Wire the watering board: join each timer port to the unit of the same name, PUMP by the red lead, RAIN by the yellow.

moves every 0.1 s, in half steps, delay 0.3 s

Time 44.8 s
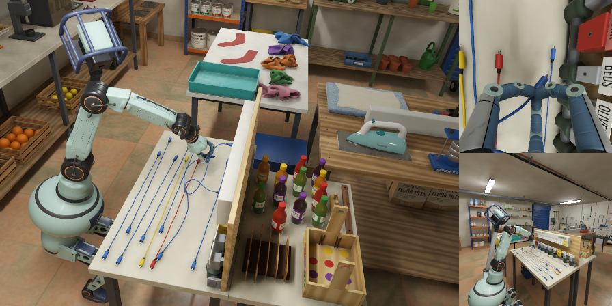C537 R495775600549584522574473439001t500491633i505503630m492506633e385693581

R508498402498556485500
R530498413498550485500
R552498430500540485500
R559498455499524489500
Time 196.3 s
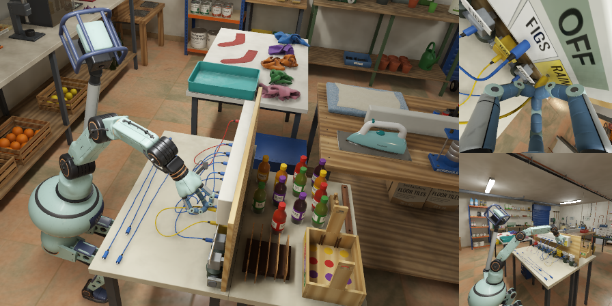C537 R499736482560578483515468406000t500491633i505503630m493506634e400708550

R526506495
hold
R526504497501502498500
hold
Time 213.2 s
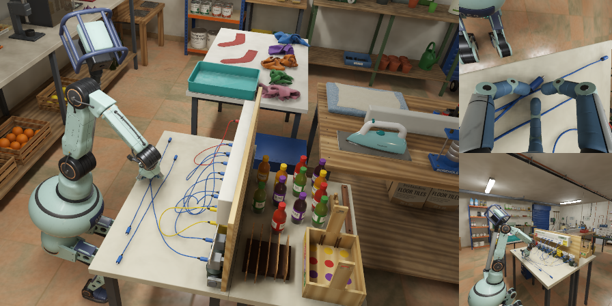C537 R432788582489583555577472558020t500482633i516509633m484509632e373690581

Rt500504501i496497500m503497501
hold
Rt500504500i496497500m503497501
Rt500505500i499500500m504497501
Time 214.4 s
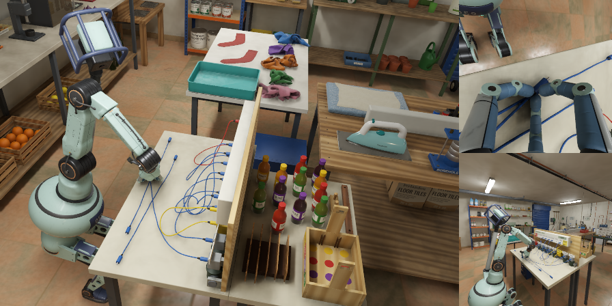C537 R431792583489583555577472557008t500489632i511507631m491506632e375690580

R500476500
R500466500t500504498i498499500m505496496
R500460500t500505497i498499499m506495495
R500456500i497498499m507495495
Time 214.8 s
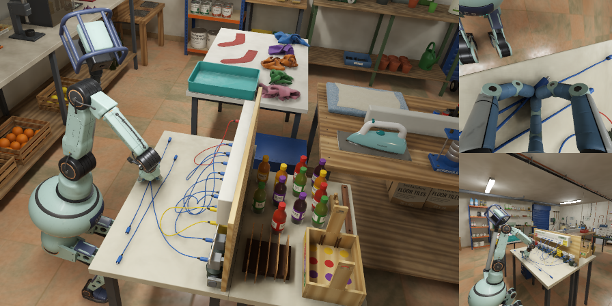C537 R431792583489583555577472557004t500489632i508504629m491506632e374690580

R500464500t500506496i497498498m508494494
R500482500i496498498m509494494
Rt500507496m509493493
Rt500508495i495497497m510493492
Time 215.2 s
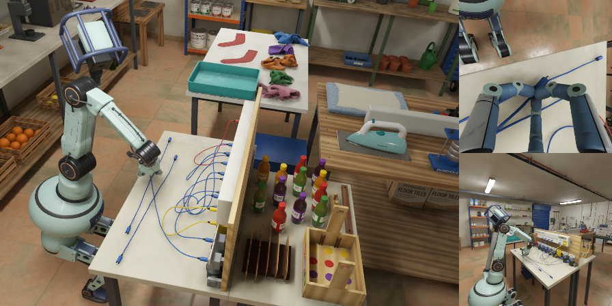C537 R431783583490583555577472557002t500490632i506503629m492506632e370689582

Ri494497496m511492491
Rt500509494
Ri493496495m512491490
Rt500510493i492495494m513491489
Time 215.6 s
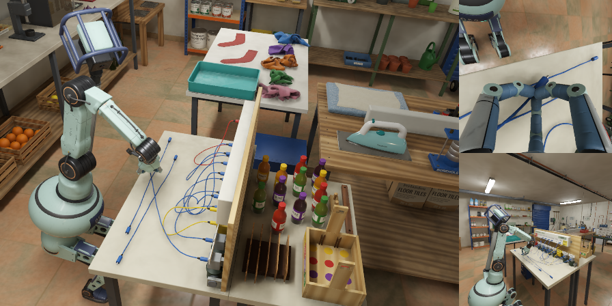C537 R431780583489583555577472557001t500491632i506503629m492506633e369689583

hold
Rt500511492i491495493m514490487
R504492495498502499500i490494493m515489487
R516472482492510498500
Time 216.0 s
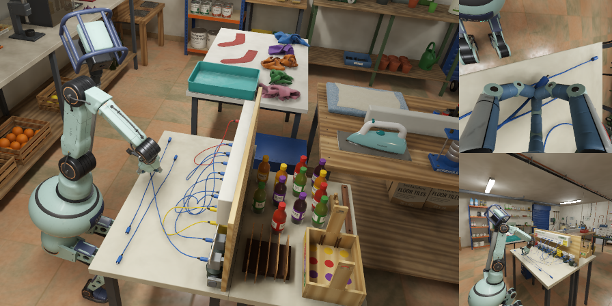C537 R431781583489583555577472557001t500491632i505503629m492506633e369689583

R531458465488522497500t500512491i489494492m516489486
R544452449483538495500
R554452439479550494500
R552456436480556496500t500514489i487493489m518488483
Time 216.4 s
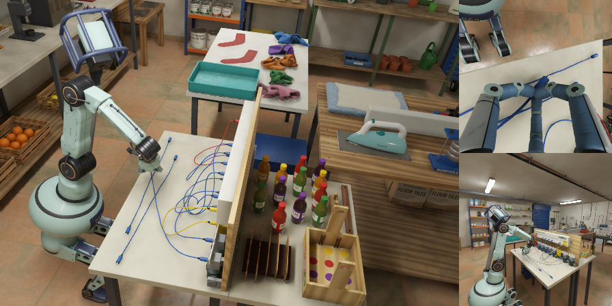C537 R433778581492584553579473555001t500491633i505503629m493506633e368689583

R552458436484558497500t500515488i486492488m519487481
R550460438488558499500
R550462438490560497500t500516488i485491487m520486480
R549464440493560496500t500516487i485491486m521486479
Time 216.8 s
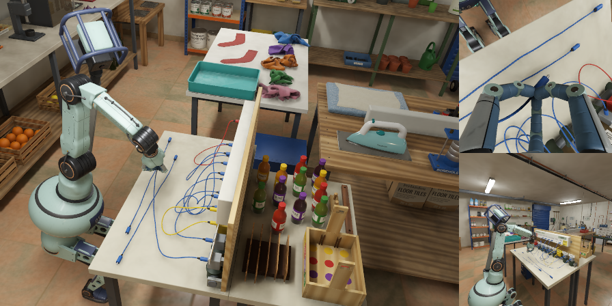C537 R443769570509590542591476533000t500491633i505503629m493506634e366689585

R549464440495560494500t500517486i484491485m521486478
R549462440498560493500
R547464439500558494500
R550464438500560492500
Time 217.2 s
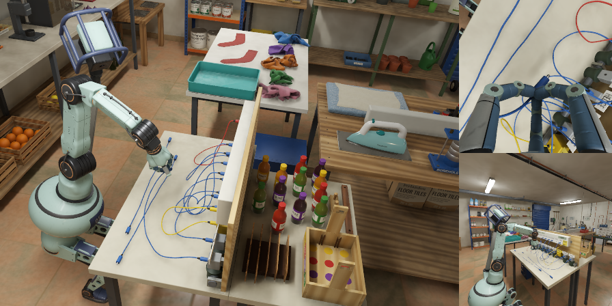C537 R456759554527593525596475487000t500491633i505503629m493506634e367689585

R552464438503560488500m521485477
R552462438505558485500
R559460434507558483500
R566460432510556482500
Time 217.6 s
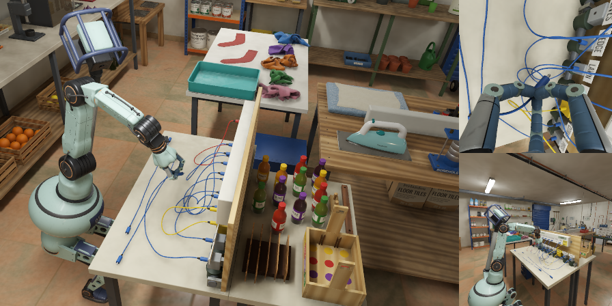C537 R465752541538592511582472451000t500491633i505503629m493507634e371689583

R573464436510552480500
R579468444510544480500
R577478458507532483500
R564490475503516490500
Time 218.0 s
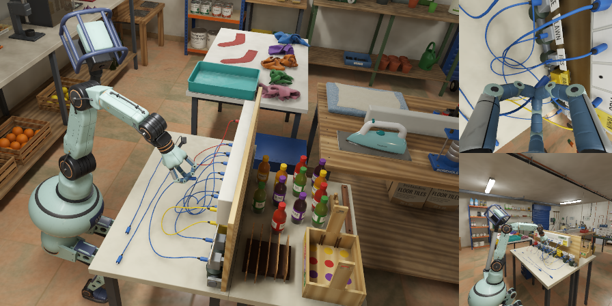C537 R480742525551586495545468417000t500491633i505503629m493507634e378691577

R542498492501504496500
R520500497t500516487i484491486m520485479
Rt500513491i489493491m516488485
R499500502499500498500
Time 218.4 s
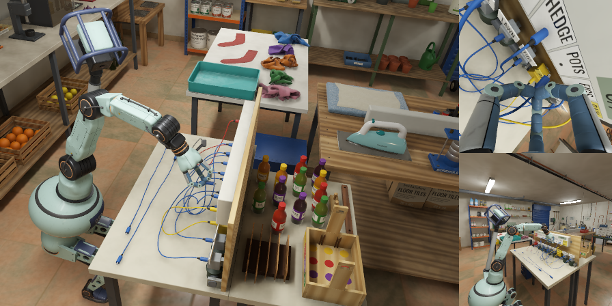C537 R495737515557581486520470407000t500491633i505503629m493507634e388696570

hold
hold
Rt500513490i488493490
hold
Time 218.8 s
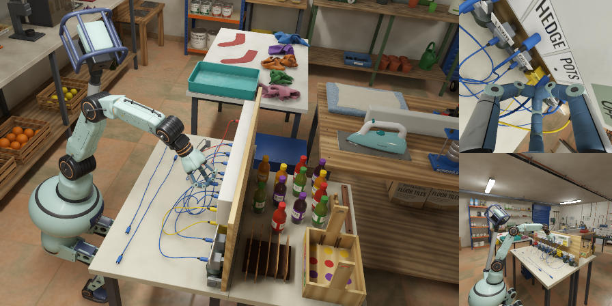C537 R499737515558580486519470407000t500491633i505503630m493507634e390697569

hold
hold
hold
hold
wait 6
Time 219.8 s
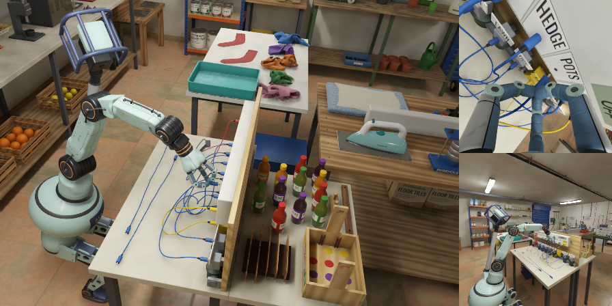C537 R499737515559580486519469407000t500491633i505503630m493507634e390697569

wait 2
R509500497501506504500
R518498495500510506500
R522500496501508504500
R520498497501506502500
R518498497
R520500497
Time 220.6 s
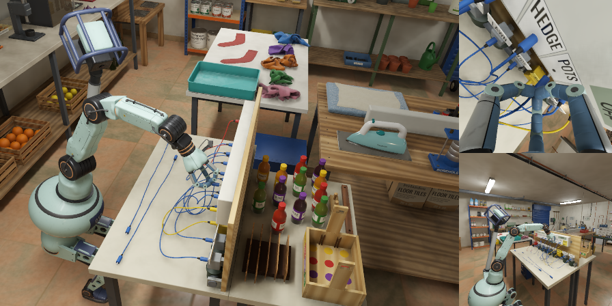C537 R501737514556581484516470406000t500491633i505503630m493507634e392698568

R522500496t500515489i486492489m518486482
R522502496t500516487i485491486m520485479
R525504495t500518486i483490484m522485477
R526502495
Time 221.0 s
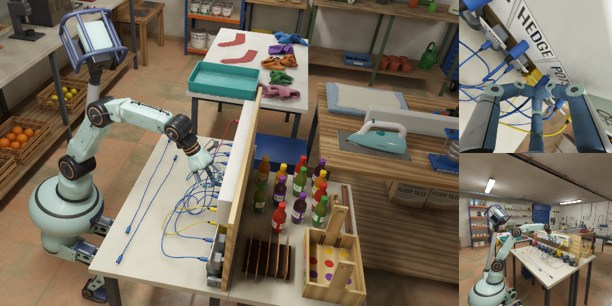C537 R504736514554582483514471405000t500491633i505503630m493507634e397701566

R528502496m522485477
R526502495499500498500
hold
hold
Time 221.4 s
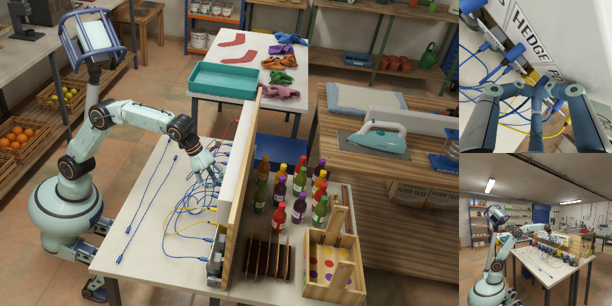C537 R506736513554583483514471405000t500491633i505502630m493506634e399702564

R515502498
R504502499
R502502501
hold
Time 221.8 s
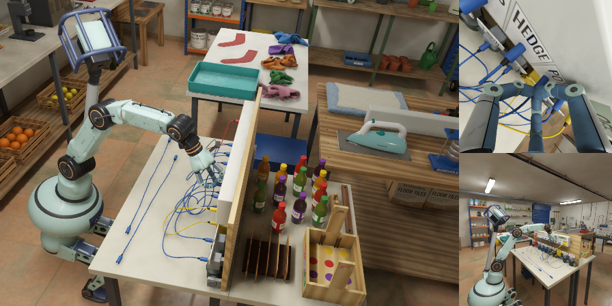C537 R506736513554582483515471405000t500490633i505502630m493506634e399702565

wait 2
Rt500512490i489494490m516488484
Rt500500496i501500498m503496493
Rt500492499i510506502m493502498
R502502499t500491500i511506503m491502498
Rt500493501i511507504
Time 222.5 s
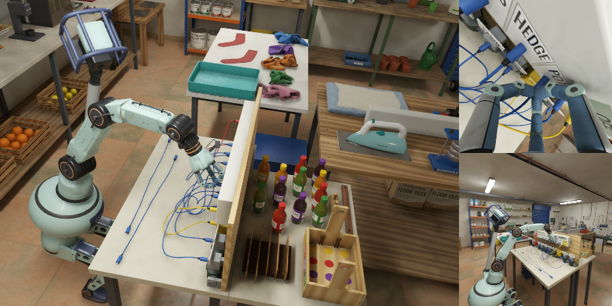C537 R506736514555582483514471405000t500491633i505503630m493507634e397701566

Ri510506504m495502501
Rt500499500i508505503
Ri508505503
R502494499
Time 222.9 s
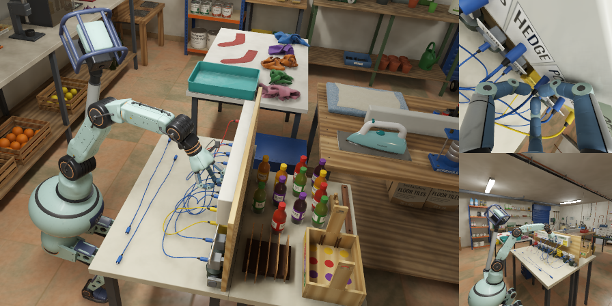C537 R505736514555582483514471405016t500483633i512507631m485508632e397701566

R500486500
R496476501
R491470502i506502502
R471476512499496504500
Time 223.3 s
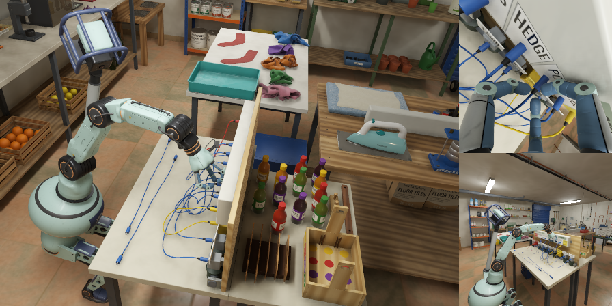C537 R505735514556581483514470406020t500482633i515510633m484509633e397701566

R451486531499490504500i501500500
R439498559498480506500i496498499
R436510581497470510500i495497498
R440522597495460509500
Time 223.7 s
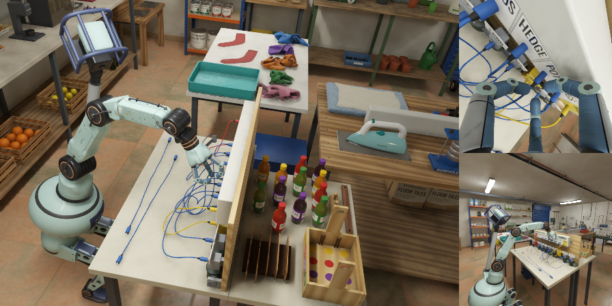C537 R502731515555582483515470406024t500482633i521512634m484509633e395700567

R447530601495454509500
R453536601496450507500
R457540602498448506500
R457542604498444506500
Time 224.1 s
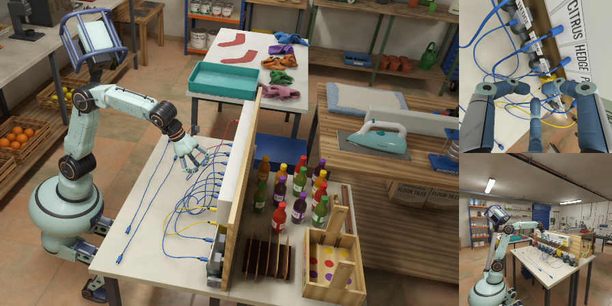C537 R489733531553584492536469412021t500482633i517509633m484509633e380692577

R460544601497444503500
R460546601498442501500
R460548601500442500500
R461550597502442501500
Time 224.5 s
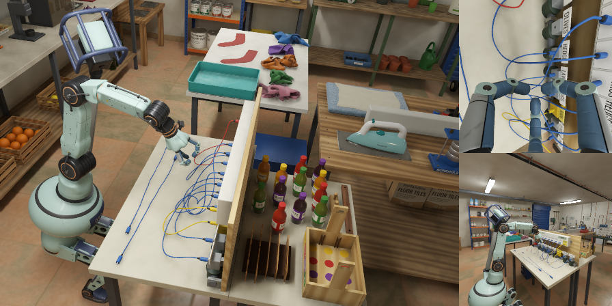C537 R478743557549587511571468438021t500482633i516509633m484509633e369689583

R463554596504442501500
R463558596504442499500
R463562596506442500500
R464566594510444503500
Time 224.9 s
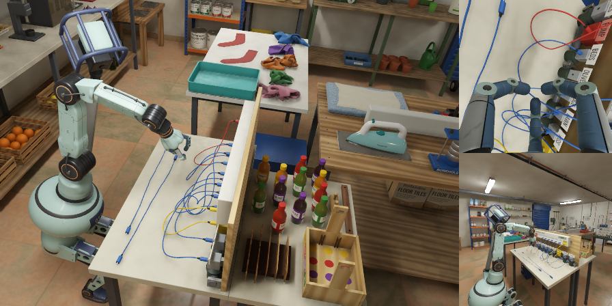C537 R468753579540587530591467474021t500482633i516509633m484509633e361688584

R466570586511450505500
R473570571510458507500
R481566557508466507500
R489554536507478506500
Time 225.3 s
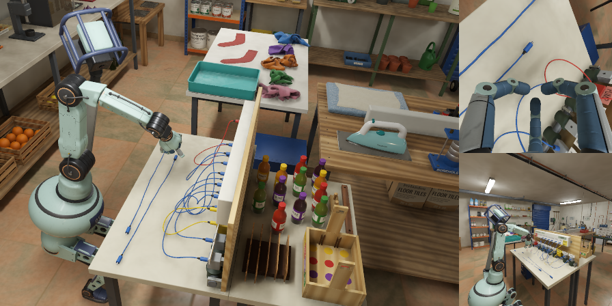C537 R461765598526585545594468507021t500482633i516509633m484509633e363688582

R495538517503490505500
R498518506501496502500
R499506502
hold
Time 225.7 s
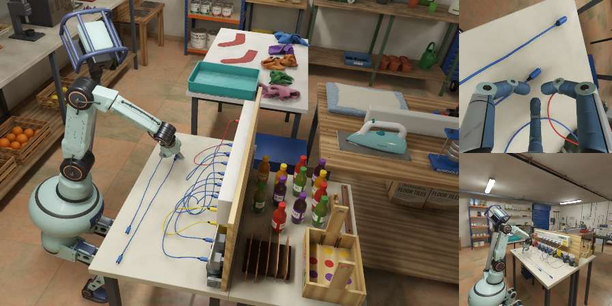C537 R456780611508583555591471530021t500482633i516509633m484509633e372690580

hold
R502512513
R503526526
R503534526
R503536520500502500500
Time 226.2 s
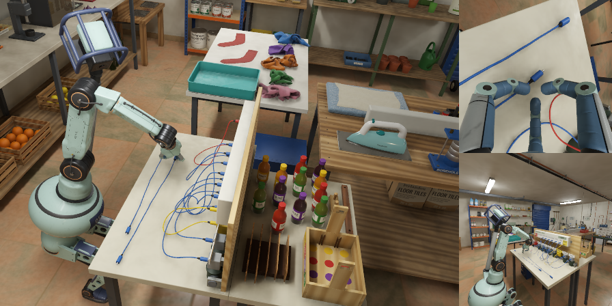C537 R455782611507583555591472531021t500482633i516509633m484509633e374690580

R501534511
R499526504
R500514500
hold
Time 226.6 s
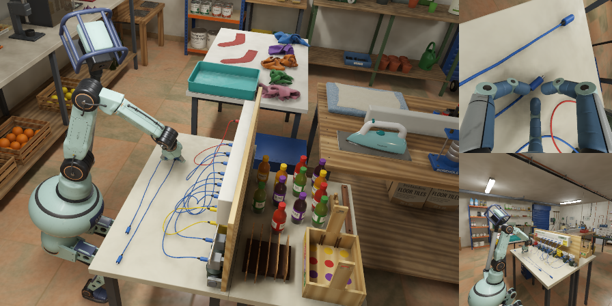C537 R456789616507583555591472531021t500482633i516509633m484509633e378691580

R500504500t500504500i496498500m504497500
hold
Rt500504500i496498500m504497500
Rt500504500i499500500m504497500
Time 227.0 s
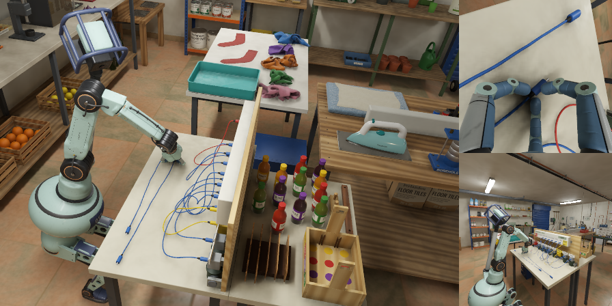C537 R456792617507583555591472530020t500482632i516509633m484509633e380692580

Rt500504500m504497500
Rt500499500m501500500
Rt500502498i495496497m505497496
hold
